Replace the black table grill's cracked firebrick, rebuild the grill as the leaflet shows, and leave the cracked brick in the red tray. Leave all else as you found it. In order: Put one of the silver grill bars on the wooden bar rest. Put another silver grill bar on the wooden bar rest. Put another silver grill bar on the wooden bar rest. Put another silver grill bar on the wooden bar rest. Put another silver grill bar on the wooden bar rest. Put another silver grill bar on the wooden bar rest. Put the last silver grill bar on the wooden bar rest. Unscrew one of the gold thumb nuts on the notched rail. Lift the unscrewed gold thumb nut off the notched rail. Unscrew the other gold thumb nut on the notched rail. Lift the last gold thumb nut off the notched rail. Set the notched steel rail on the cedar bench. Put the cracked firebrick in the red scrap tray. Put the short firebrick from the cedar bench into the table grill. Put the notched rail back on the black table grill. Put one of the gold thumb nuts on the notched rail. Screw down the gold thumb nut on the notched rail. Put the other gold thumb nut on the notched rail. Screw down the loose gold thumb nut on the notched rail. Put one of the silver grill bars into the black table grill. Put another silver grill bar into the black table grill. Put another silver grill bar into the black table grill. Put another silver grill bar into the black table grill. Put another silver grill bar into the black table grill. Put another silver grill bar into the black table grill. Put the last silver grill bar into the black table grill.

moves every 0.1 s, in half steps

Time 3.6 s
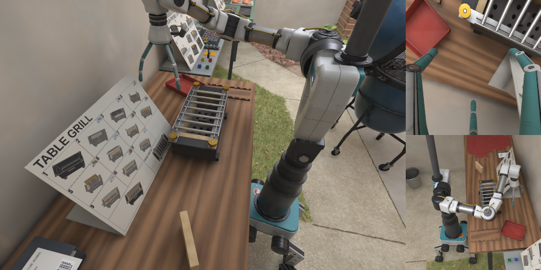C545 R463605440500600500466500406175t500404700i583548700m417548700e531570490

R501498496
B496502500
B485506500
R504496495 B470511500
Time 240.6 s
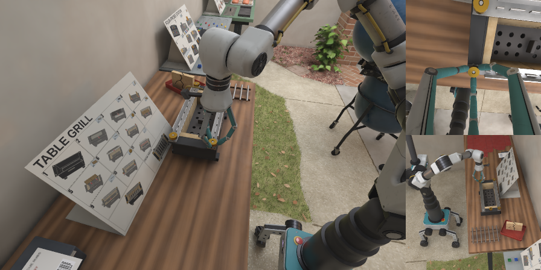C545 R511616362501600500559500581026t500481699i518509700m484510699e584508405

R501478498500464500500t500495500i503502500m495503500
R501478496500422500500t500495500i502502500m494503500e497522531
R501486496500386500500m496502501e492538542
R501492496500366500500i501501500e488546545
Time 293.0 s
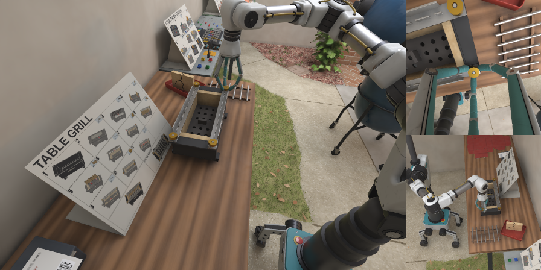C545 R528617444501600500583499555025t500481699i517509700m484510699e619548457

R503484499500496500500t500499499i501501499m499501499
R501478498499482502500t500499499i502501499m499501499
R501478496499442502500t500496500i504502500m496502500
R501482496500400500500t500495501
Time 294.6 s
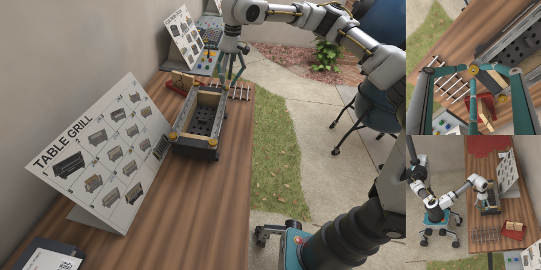C545 R528613444500600500402500480036t500476699i521512700m479512700e618552458

R501498496499350502500
R501496496500350500500
R501504496500352500500e496508501
R501512498500358500500
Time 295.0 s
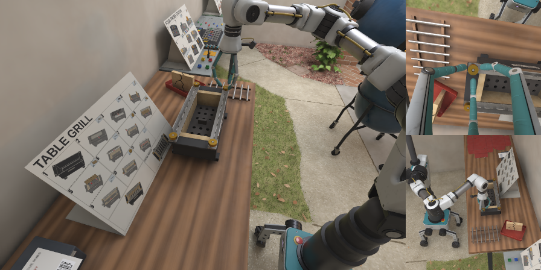C545 R528613444500600500443500418036t500476699i521512700m479512700e618554458

R501516496500392500500
R503518497500432500500
R501514496500468500500
hold
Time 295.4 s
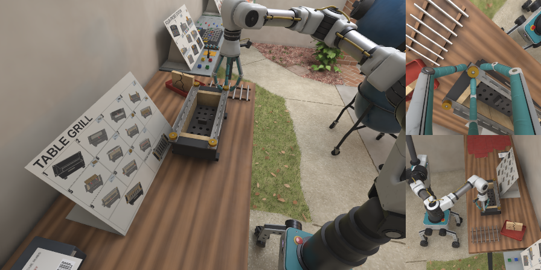C545 R528617444501600499490500400036t500476699i521512700m479512700e618556458

hold
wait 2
R501498498500502500500t500504500i496497500m504498500
R501498498500504500500
R501498498500508500500t500504500i495497500m505498500
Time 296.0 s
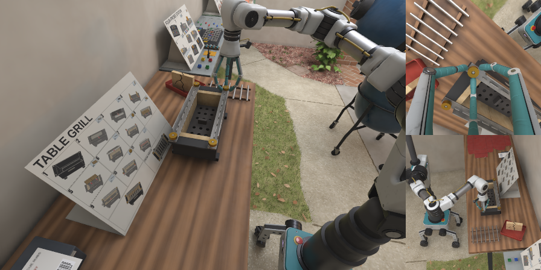C545 R528617444501600499490499401029t500479699i518510700m482510700e618556458

R501496496500512500500t500504500i495498500m504498500
R501496496500520500500t500504500i495498500m504497500
R501496496502532501500t500499500i499499499m501499499
R501498496502564501500t500509497i487493495m513492495e500498500
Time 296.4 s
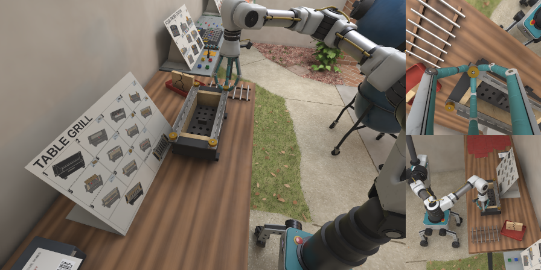C545 R528617444501600499482499402024t500481700i516509700m484509700e618556458

R503498497502598501500t500520493i474486489m525485489
R503496497500622500500t500528489i465482483m533480484e504492501
R501496496500632500500
R501496496500634500500t500522492i469487486m528481486
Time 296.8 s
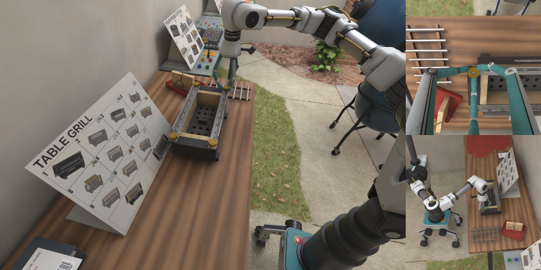C545 R528617444500600500432500426020t500484698i515506699m487510699e619555458

R501496496501636498500t500516495i474491490m521483490e498494499
R501496496500636500500i474492490
R501496496501636498500
R501496498500636500500i474492490e501492498
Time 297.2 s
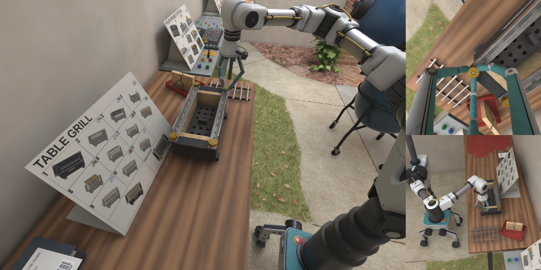C545 R528617444500600499400500506020t500483698i515507699m486509699e619554458

R501496498500636500500
R501496498502636501500m522483490
R501496496503636499500e499492497
R501496496501636498500
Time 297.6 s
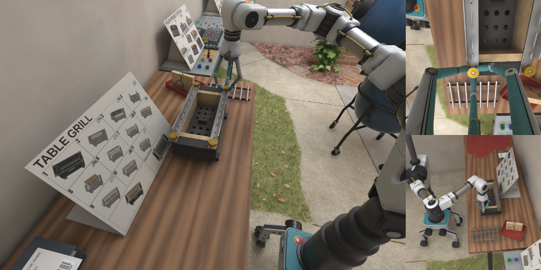C545 R528617444500600500435500576020t500483698i515507699m486509699e619552458

R503496497500636500500t500518494i472491489m524483489
R503496499500636500500e504494499
R503496499502628501500m525482488
R503496497501592498500t500521492i469488486m528480486
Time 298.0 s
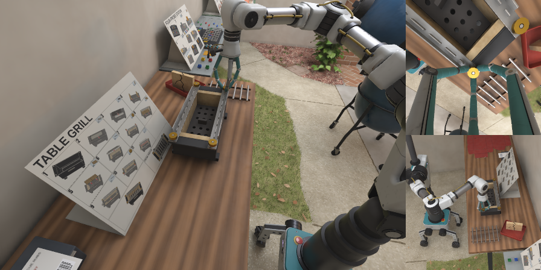C545 R528617444500600499508500600020t500483698i514507699m485509699e619551458

R503496497500550500500t500524491i465487484m531478484
Ri464487484m532477483
Rt500524491
Ri463488483m531476483
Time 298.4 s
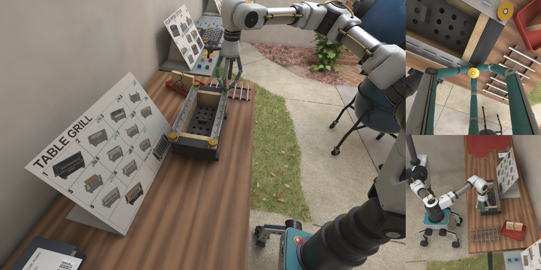C545 R528617444500600499529501596020t500484698i515506699m486510699e619551458

hold
R503496497500512500500
R503496497500536500500i462490483m531475483
R501496496500544500500
hold
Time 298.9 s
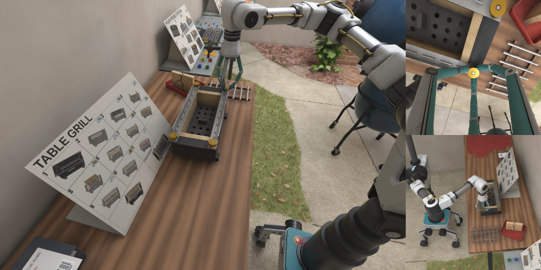C545 R528617444500600499542501591020t500484698i515506699m486510699e619551458

R503496497500516500500
hold
Rt500523491i461492483m530473482
hold
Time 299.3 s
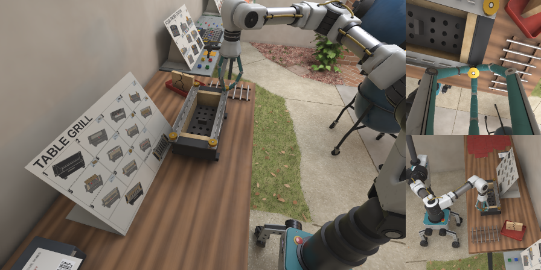C545 R528617444500600499548501588020t500484698i515506699m487510699e619551458

Rt500494500i498501498m501497498
Rt500490500i509505500m491506500
Rt500490500
Rt500495500i510506500m490507500
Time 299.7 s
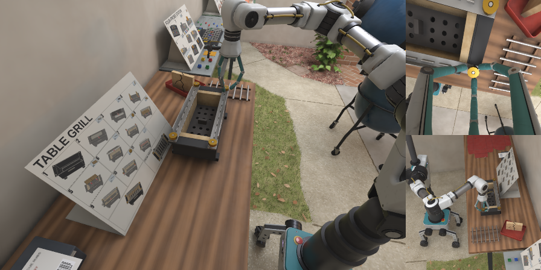C545 R528617444500600499548501588036t500475698i522510699m480514699e619551458

Rt500501501i502502501m498500501
Ri498501501m501497501
Rt500502501i496500501
Ri497500500
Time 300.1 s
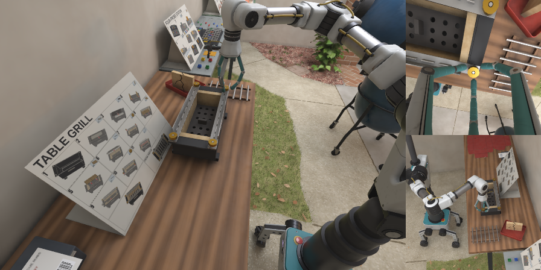C545 R528617444500600499548501588037t500476699i523512700m478513700e619551458

Rt500500501m501499500
hold
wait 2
R501478498t500504500i498499500m502498500e497488497
R503458499500498500500t500505500i496498500m504497500
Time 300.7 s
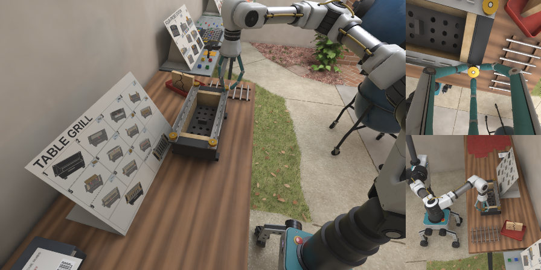C545 R528617444500600499548501588034t500477700i521512699m480512700e619550458

R514444514502492501500i496498500
R534446531502480501500t500505498i495497498m506497498
R555468555500448500500t500501500i498499500m501499500
R570496572500414500500t500499500
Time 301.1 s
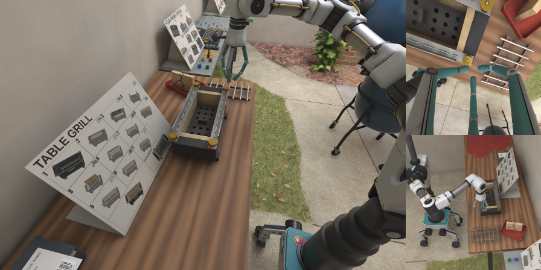C545 R534609451500600500532500595023t500482699i516509699m484509699e624548459

R574526577500390500500e572534524
R573546575500380500500
R567562568500376500500
R564570565500376500500
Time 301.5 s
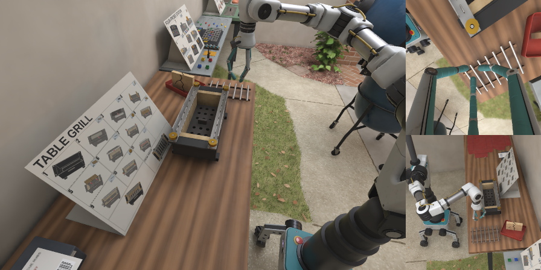C545 R546617464500600499463501593025t500481699i516509699m484509700e636555462

R561574562500376500500
R561574562500376500500e556536509
R561576562500380500500e556530505
R560576559500390500500
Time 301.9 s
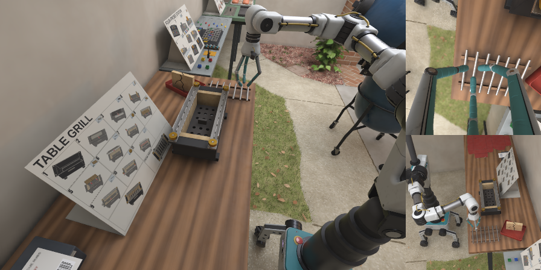C545 R556630475500600499411501547025t500481699i516509699m484509700e646561464

R549570547502422501500
R535560532502454501500
R520540516
hold
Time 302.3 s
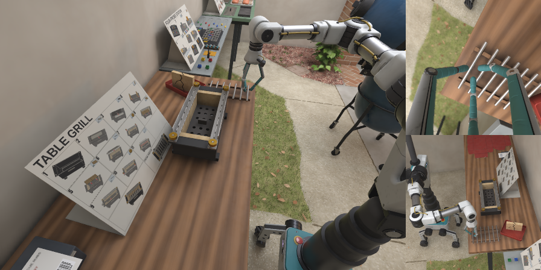C545 R561640481500600499402500521025t500481699i516509699m484509700e652565464

hold
R503498499
hold
R501498498
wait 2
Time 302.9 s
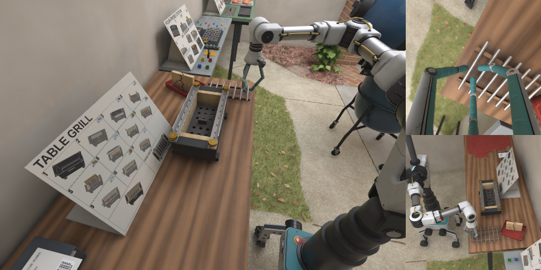C545 R562641481500600500402500520025t500481699i516509699m484509700e653565464

R501508496
R501520496
R501528496
R501526496
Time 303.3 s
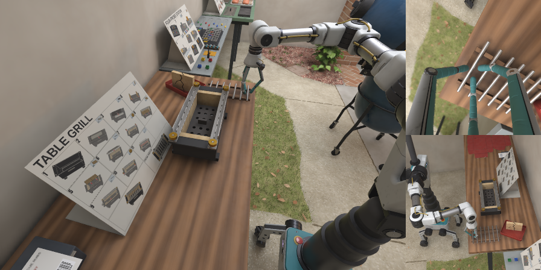C545 R562644481500600500402500521025t500481699i516509699m484509700e652566464

R501516496
hold
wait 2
Rt500502500i498499500m503499500
Rt500504500i496498500m505498500
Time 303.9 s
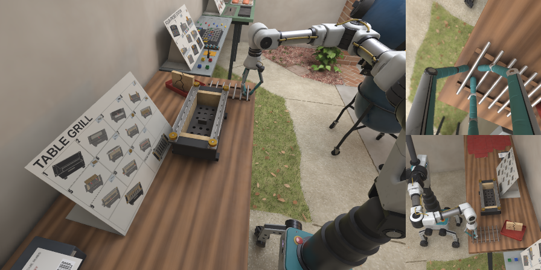C545 R562646481500600500402500521024t500481699i516509699m484509700e652567464

Rt500504500i496497500
Rt500504500i496497500m504497500
Rt500505500i496498500m504497500
Rt500501500i496498500m504497500
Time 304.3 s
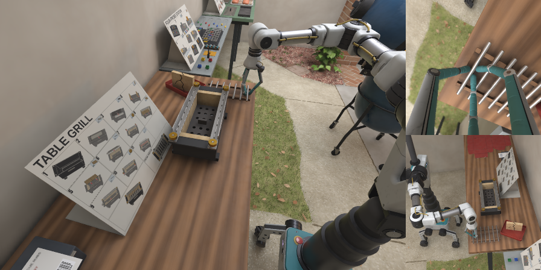C545 R562646481500600500402500521013t500486700i511507700m490506700e652567464

Rt500499500i495497500m505497500
Ri495497500m505497500
Ri495497500m505496500
Ri495496499m505497499
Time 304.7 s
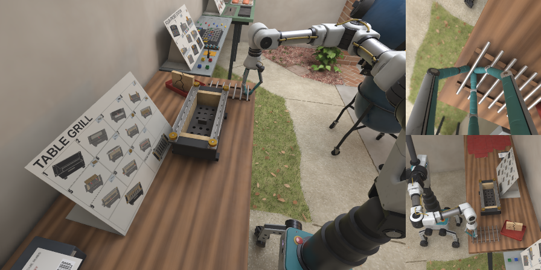C545 R562646481500600500402500521008t500484700i507505700m494505700e652567464

Rt500506498i495496497m506496497
Rt500507498i493495496m507495496
Rt500508498m508495496
Ri493495497
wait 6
